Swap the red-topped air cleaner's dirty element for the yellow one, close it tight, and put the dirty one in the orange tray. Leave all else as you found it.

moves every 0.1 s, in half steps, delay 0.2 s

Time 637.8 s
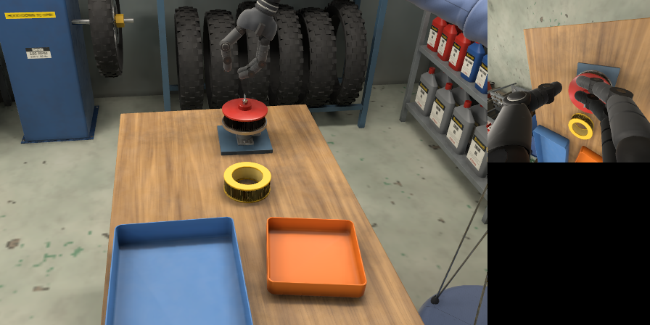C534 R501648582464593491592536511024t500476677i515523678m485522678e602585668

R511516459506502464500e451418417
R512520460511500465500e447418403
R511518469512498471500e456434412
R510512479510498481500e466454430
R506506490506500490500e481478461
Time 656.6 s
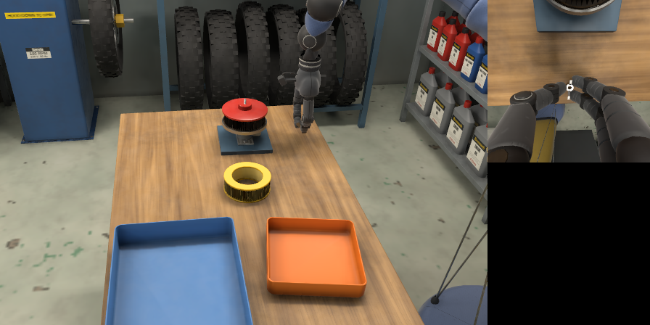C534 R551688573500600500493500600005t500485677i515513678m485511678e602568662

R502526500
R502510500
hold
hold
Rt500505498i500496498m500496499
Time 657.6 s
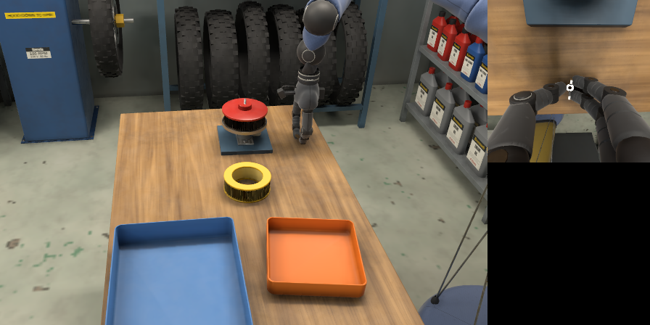C534 R551694573500600500492500600008t500484677i515515678m485513678e601573663

Rt500490500i500508500m500510500
Rt500490500
Rt500491500m500506500
hold
Rt500501500
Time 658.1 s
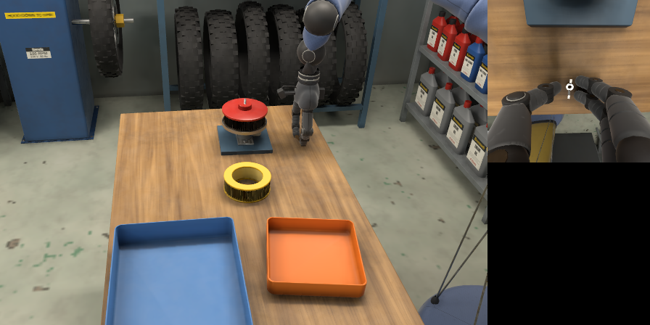C534 R551694573500600500492500600027t500473676i515522678m485522678e601573663

Rt500501500
Rt500504499i500497499m500497499
Rt500507498i500495498m500495498
Rt500508498i500494498m500494498
R502492500
R502466500500502500500t500498500i500503500m500502500
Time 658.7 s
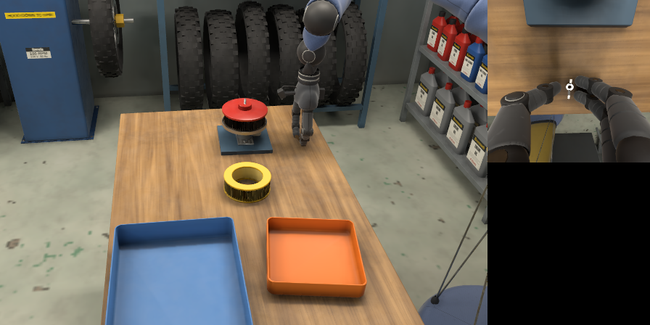C534 R551695573500600500492500600018t500478675i515519676m485519676e601573663

R503436497t500489502i500512502m500512502
R503412497500504500500t500484502i500517502m500517502e522470505
R500400498500504500500i500514501m500514501e523462503
R493394497500504500500e520460498
R483396498502504498500
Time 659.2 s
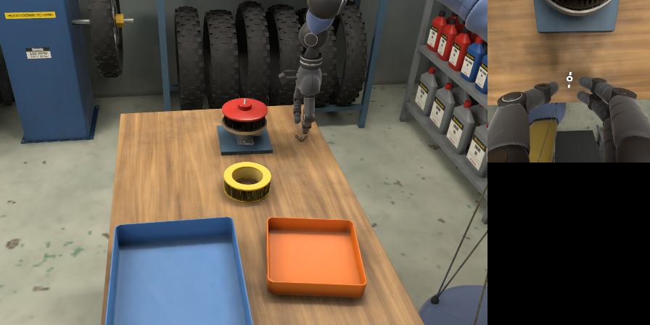C534 R551678573499600500495500600044t500466676i515532678m485532678e605567664

R458410497502506498500
R431426495
R413454495502504500500e469468454
R403474495502504500500e461474447
R399486496500506502500e457484446
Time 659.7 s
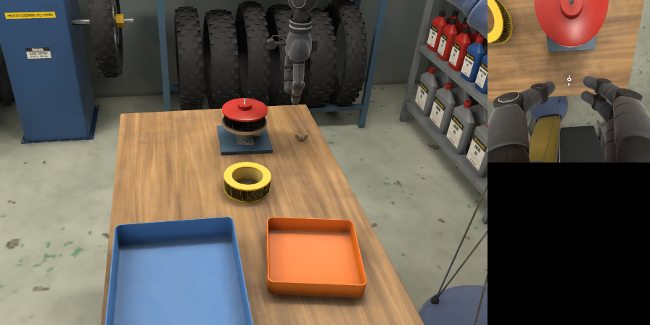C534 R537657573500600500499500600049t500464676i515535678m485535678e604557657

R401490496500506502500
R411492495
R425494494500502502500
R450506497501502504500
R473516500501502504500
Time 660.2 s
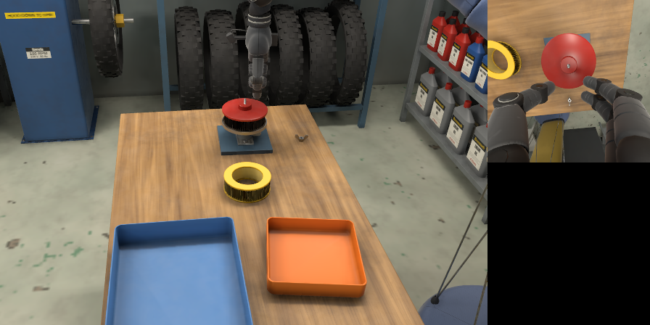C534 R512655572502600500503500600049t500464676i515535678m485535678e593553643

R492514500
hold
hold
R502496498
R502500498
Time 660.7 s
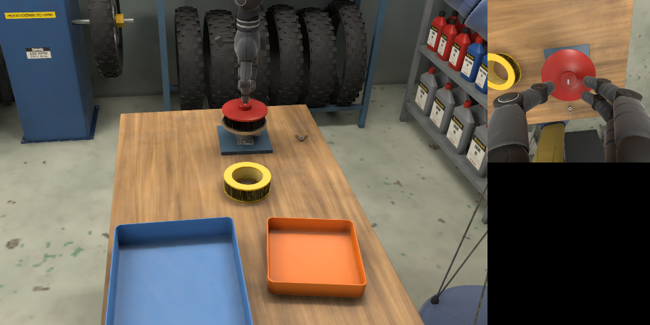C534 R508658572500600500504500600049t500464676i515535678m485535678e591555641

R502520498
R502540498e489518498
R502542498
R502528498
R504510499
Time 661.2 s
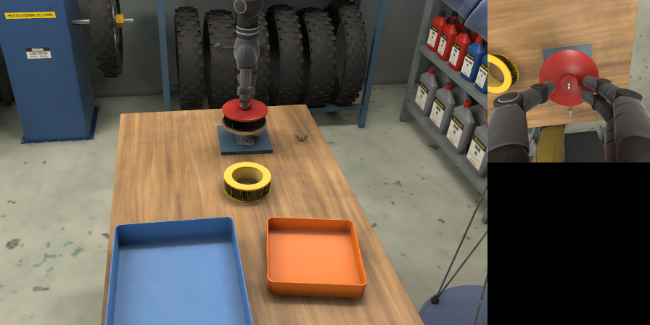C534 R507665571500600500503500600049t500464676i515535678m485535678e589557641

R504500499
hold
Rt500504500i500496500m500496500
Rt500505500
Ri500495500m500496500
Rt500505500i500496500m500496500
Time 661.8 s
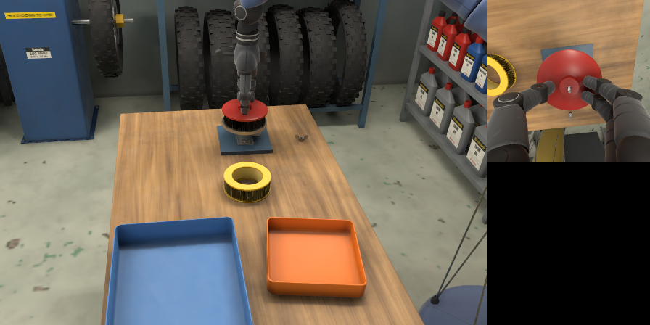C534 R507666571500600500504500600045t500465676i515534678m485533678e589558642

Rt500504500i500496500m500496500
Rt500504500i500496500m500496500
Rt500504500i500496500m500496500
Rt500499500i500496500m500496500
Ri500496500m500496500
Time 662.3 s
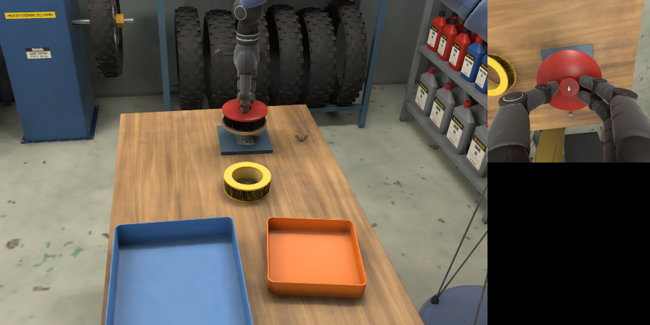C534 R507666571500600500504500600033t500472676i515527678m485527678e589558642

Ri500501500m500496500
Rm500496500
Ri500499500m500501500
Rt500505499i500495499m500498499
Rt500507498i500493498m500496498
Rt500505499i500496499m500496499
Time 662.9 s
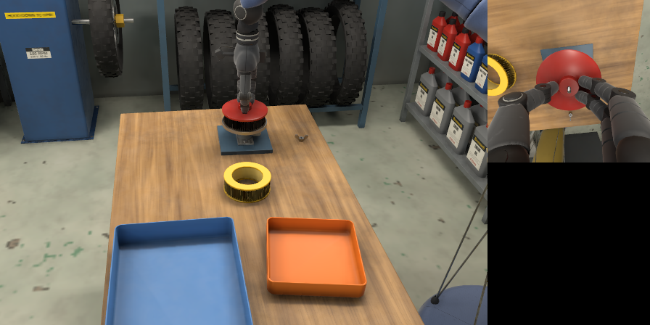C534 R507666571500600500504500600032t500470676i515525678m485524678e589558642

Rt500506498i500496499m500496499
Rt500507498i500495499m500495499
Ri500494499
Rt500508498m500494499
Ri500493498
R502488498t500509498m500494498
R502480498m500493498
R503470497t500510497i500492498
R503462497m500492498
R505452497500498500500t500511496i500491497m500492497
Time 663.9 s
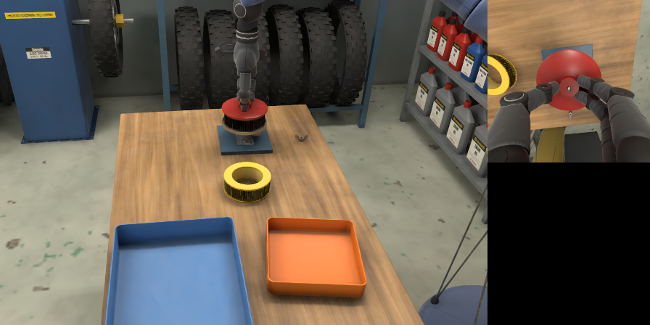C534 R507664571500600500504500600028t500472676i515524678m485523678e590557642

R510444492500494500500m500491497
R533454472500492500500
R557470452500490500500e507482496
R573488441502490500500e505486497
R581494433500488500500e503492497
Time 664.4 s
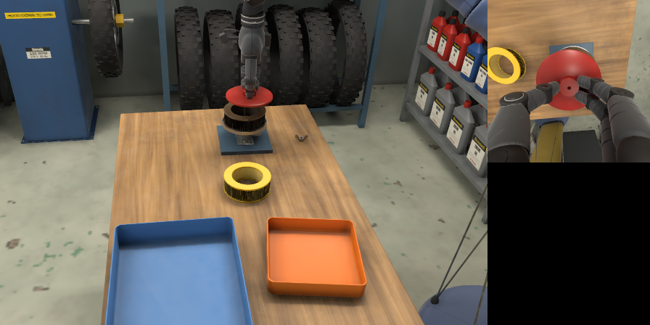C534 R514653566500600500498500600028t500473676i515524678m485522678e592552641

R583498430500488498500e501496496
R583500430500488498500e496496493
R583504432500488498500e494496491
R583508432500488498500e491498488
R573532441500490498500e483512487
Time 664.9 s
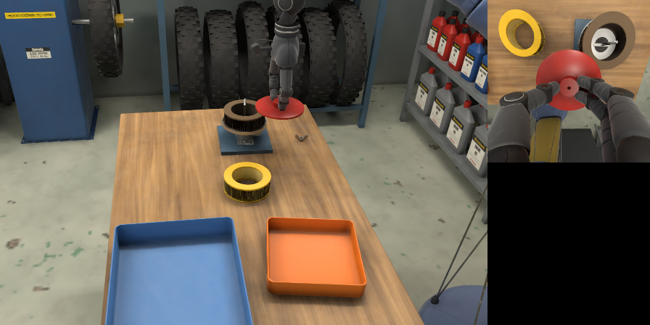C534 R535654548499600501487499599028t500473676i515524678m485522678e593548639

R556560450498494498500e475526487
R535586472e472538492
R516598488
R505596497
R504588499
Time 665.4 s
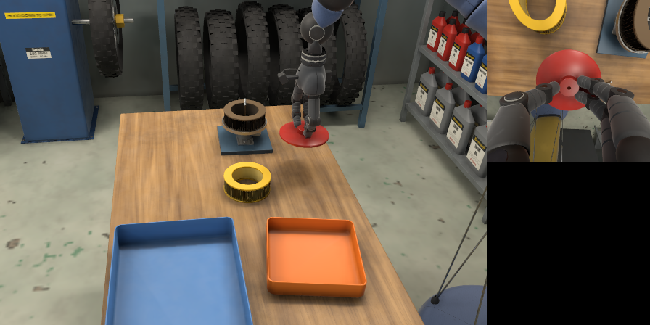C534 R548672538500600501482499598028t500473676i515524678m485522678e586554635

R504574499
R504560499e483534498
R502542500
R502528500
R502512500
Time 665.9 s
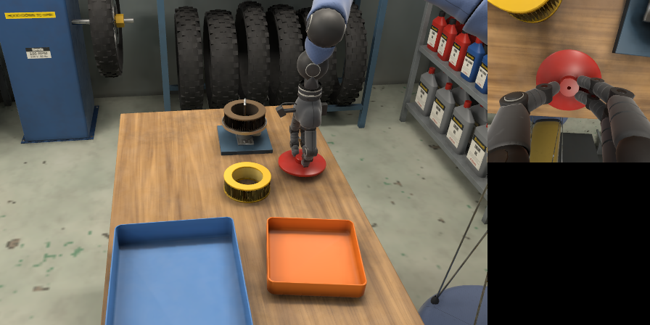C534 R548691538500600500483500598028t500473676i515524678m485522678e581564634

hold
R502498500
hold
R502500500t500508498i500494498m500494498
R502498500t500503499i500498499m500498499
Rt500499500i500501500m500501500
Rt500498500i500502500m500502500
Rt500497500i500503500m500503500
Rt500496500i500504500m500504500
Rt500491500i500511500m500513500
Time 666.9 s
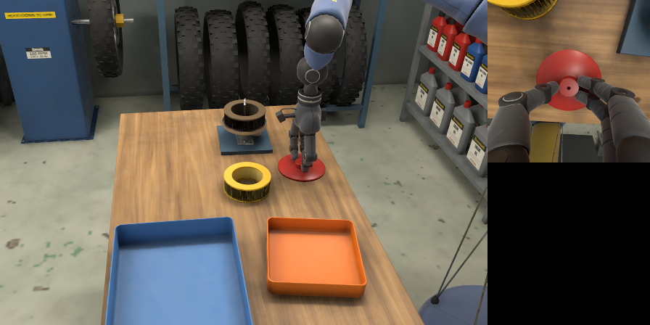C534 R548693538500600500483500598032t500470676i515525678m485524678e580565634

Rt500490500i500511500
Rt500494500i500510500m500511500
Rt500500501i500506501m500507501
Rt500503500i500504501
hold
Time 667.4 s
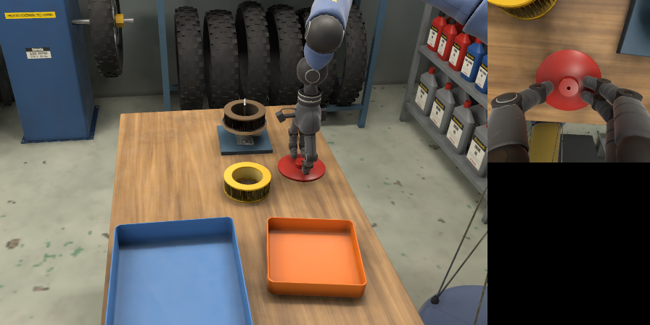C534 R548693538500600500483500598054t500460676i515537677m485537677e580565634

Ri500501501
Rm500501500
Ri500500501
R502494498500498502500t500494500i500506500m500505500
R503468497499498506500t500486500i500516500m500511500
R504438499497500513500t500478500i500522499m500519500
R504420501497502523500t500475500i500524499m500524500e539468536
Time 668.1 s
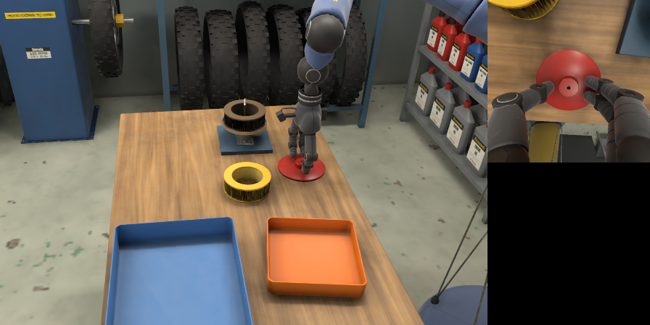C534 R548690538498600500482500598064t500457676i515544679m485543678e581564634

R503416503496504530500t500474500i500524500m500526500e543466535
R499418506495506532500t500476500i500519500m500526499e546470539
R496424509495506534500t500481500i500517500m500522499
R491430516496506536500t500489501i500512500
R485436524496508536500t500494501i500509500m500506500
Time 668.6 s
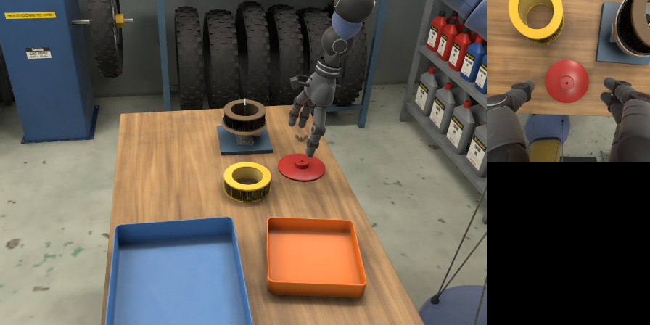C534 R547669540472596496486500599138t500419677i515578679m485581678e593555644

R470448542498508537500t500495500i500505500
R454460560498506537500t500495499e545526564
R444480572498506535500t500498499
R440496579498506535500
R439506577500506535500t500501500
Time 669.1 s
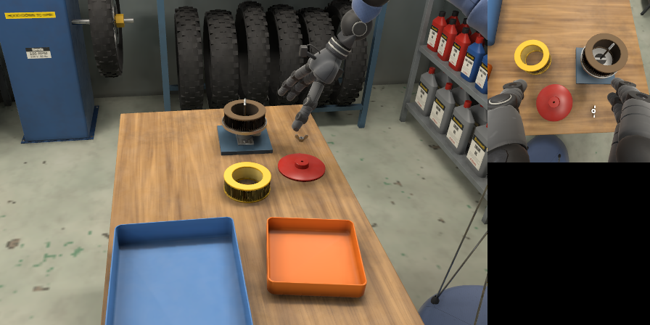C534 R536657553442581495492500600152t500410677i515588678m485587678e604559659

R443506574500506535500
R450504562501506531500e540594567
R462504550499504525500e535596556
R479502527499502515500e524566536
R496500511499502506500e515536519
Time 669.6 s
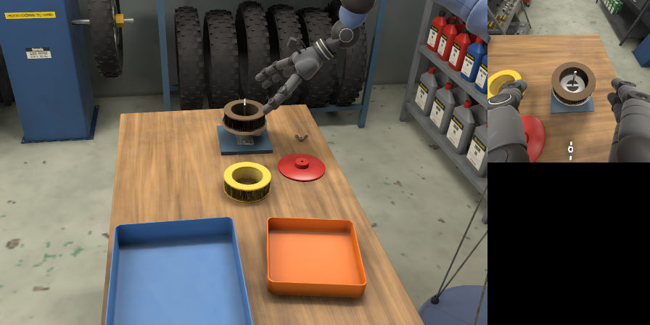C534 R520658571422563497496500600152t500411677i515588678m485587678e613581676

R502498500
hold
hold
hold
hold
Rt500499500i500501500m500501500
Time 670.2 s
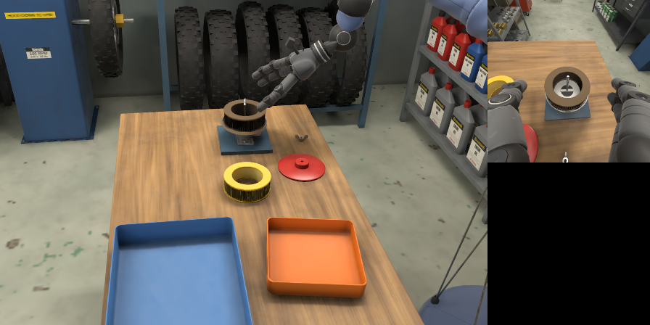C534 R519659572421561498497500600152t500411677i515588678m485587678e614585678

Rt500498500i500502500m500502500
Rt500497500i500502500m500503500
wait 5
R487522497t500505500i500495500m500495500
R470550496
R465560498t500504500i500496500m500495500
R471554498t500507500i500493500m500493500
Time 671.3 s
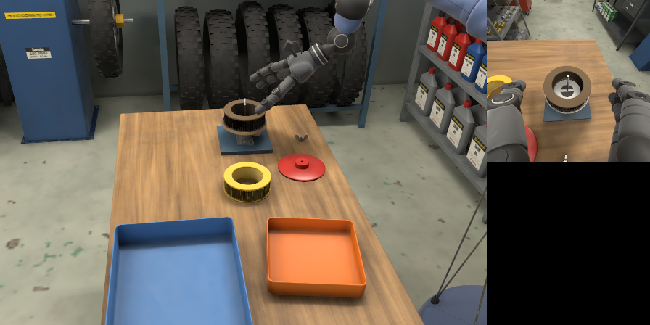C534 R516664572421561498497500600152t500412677i515586679m485586678e612587677

R479540499t500511500i500490500m500489500
R485528499t500506500i500501500m500501500e502538510
R493514497t500501501i500499501m500499501e507532511
R500504498t500498499i500498499m500497499
Rt500501499i500497499m500496499
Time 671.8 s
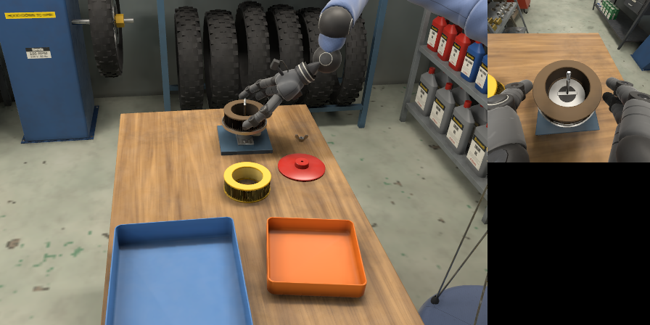C534 R510675572421561498497500600138t500421677i515581679m485581679e610593676

Rt500503499i500498499m500497499
Rt500504500i500496500m500495500
Rt500503500i500495500
Rt500503500i500495500m500495500
Rt500503500i500495500m500495500
Rt500503500i500495500m500495500
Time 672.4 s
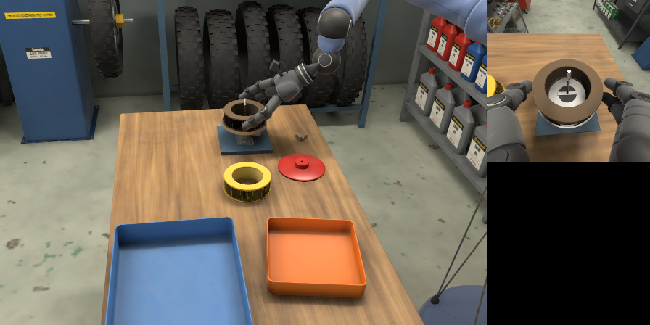C534 R510675572421561498497500600126t500424677i515573678m485572678e610594677

Rt500503500i500495500m500495500
Rt500499500i500495500m500495500
Rt500501500i500499500m500499500
Rt500506501i500496501m500496501
Rt500513502i500494501m500493501
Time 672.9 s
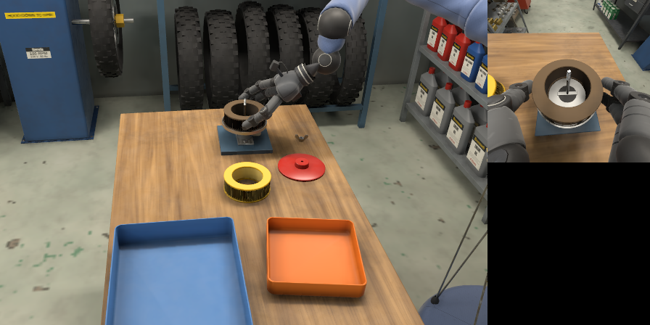C534 R510675572421561497497500600119t500426677i515567678m485567678e610594677

Rt500514502i500491501m500490501
hold
Rt500514501i500489501m500488501
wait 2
R502476500
R502452500
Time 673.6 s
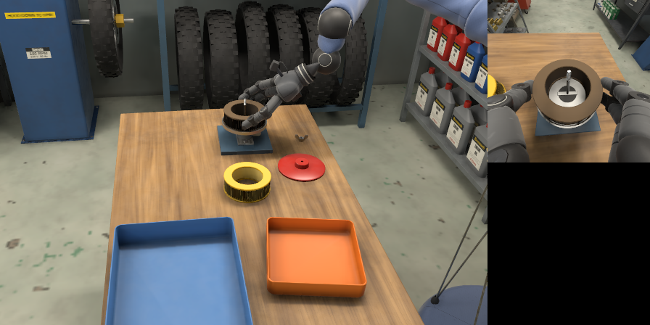C534 R510675572421561497497500600115t500429677i515567678m485566678e610594677

R502430498
R503414493
R507404484502498500500e503462493
R511408469502496500500e495454485
R519438438500492500500e480458474
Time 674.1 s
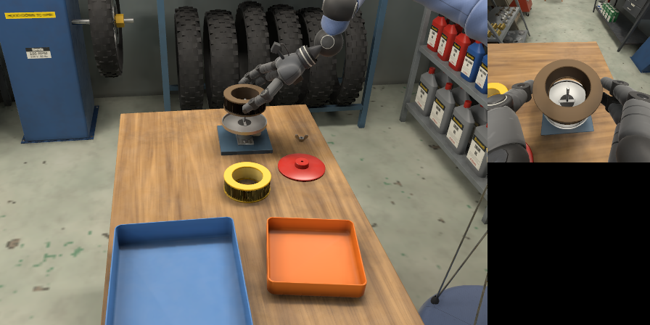C534 R510657571421561497496500600114t500429677i515567678m485566678e611587676

R525476410500486500500e465470465
R528496397500482500500e461478462
R530502397500480500500e460482458
R532502396500480500500e460484458
R532502396500480500500e459486456
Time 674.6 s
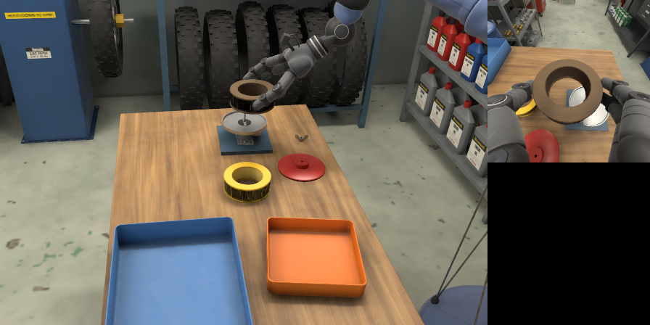C534 R516650549422561487483500599114t500429677i515567678m485566678e602577665

R532500396500480500500e459488454
R532502396498480500500e461490453
R532504396498480500500e460494450
R531502399500480500500e462494449
R530500397500480500500e461494447
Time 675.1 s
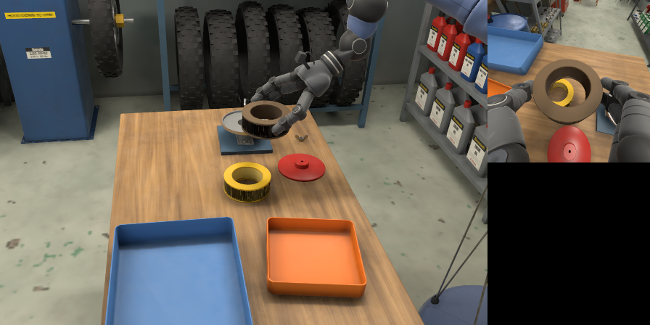C534 R524652521425561473466500594114t500429677i515567678m485566678e589570649

R532502396500480500500e461498447
R532504396498480500500e463500447
R531502399498480500500e467500446
R531502399500480500500
R532502396500480500500
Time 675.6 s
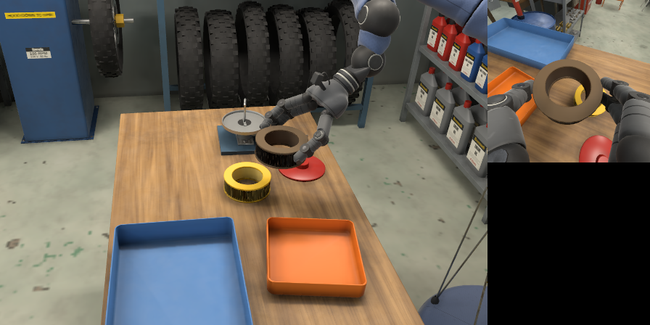C534 R532653493431561461450500587114t500429677i515567678m485566678e578566630

R530502397498480500500e467512444
R531502399498480500500e471510443
R531506399500480500500e471514443
R531510399500480500500e469524443
R528524404498480500500e469534445
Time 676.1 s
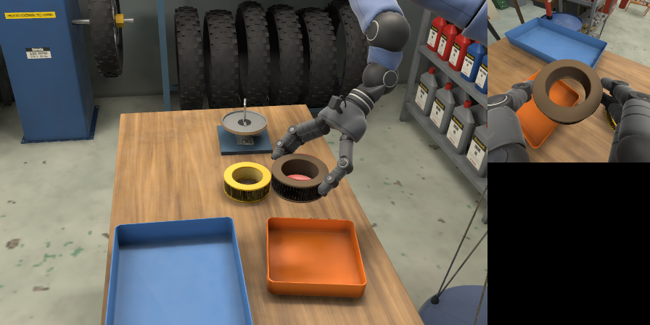C534 R540655465439561449436499577114t500429677i515567678m485566678e568566610

R526542414498482500500
R521562438
R514570460
R508566480
R505552493e487546499
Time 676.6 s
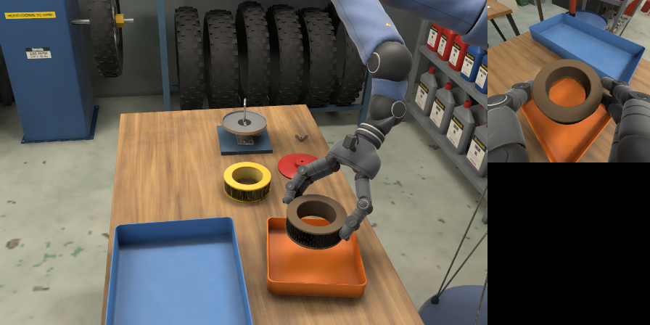C534 R546669445446561443427500569114t500429677i515567678m485566678e560576594

R504528499
R504508499
hold
hold
R502520500
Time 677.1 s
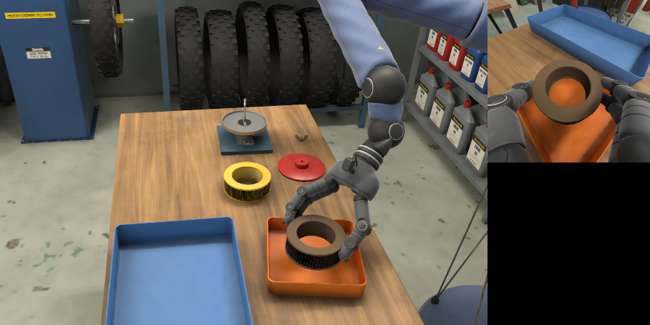C534 R547676444446561442427500569114t500429677i515567678m485566678e558582592

R502544500
R500552498
R500546498
R502536500
R504524501e497522507
R504510499
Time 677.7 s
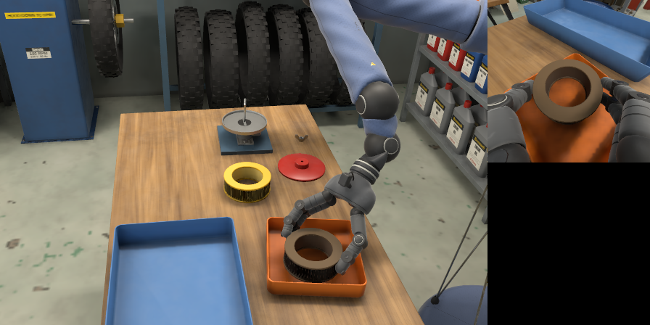C534 R546688444446561442427500569114t500429677i515567678m485566678e556592592

hold
hold
hold
Rt500506500i500494500m500494500
Rt500501500i500500501m500500501
Rt500499500i500502500m500502500
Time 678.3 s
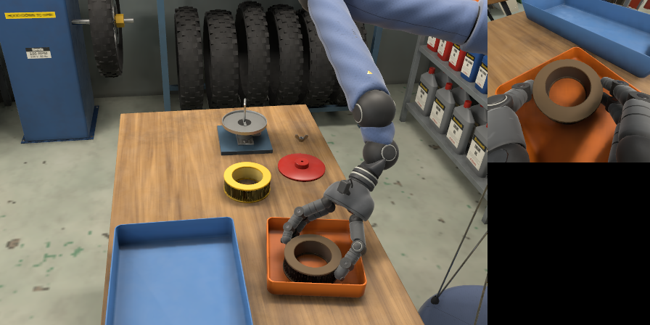C534 R546690444446561442427500569117t500428677i515568679m485567678e556593592

Rt500498500i500503500m500503500
R502496500t500497501i500503500m500503500
Rt500493500i500507500m500508500
Rt500495500
Rt500498500
hold
Rt500501500
